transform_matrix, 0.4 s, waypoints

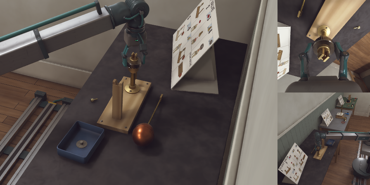R 730 546 152, 0 0 -100, -80 -60 0, 57. Camera 1102 -753 1092, -20 75 -63, 95 30 5
matrix: 0.598 -0.801 0.000 0.730 -0.801 -0.598 -0.002 0.546 0.002 0.001 -1.000 0.152; gripper: 0.057

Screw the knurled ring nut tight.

matrix: 0.157 -0.988 0.000 0.730 -0.988 -0.157 -0.002 0.546 0.002 0.001 -1.000 0.152; gripper: 0.069
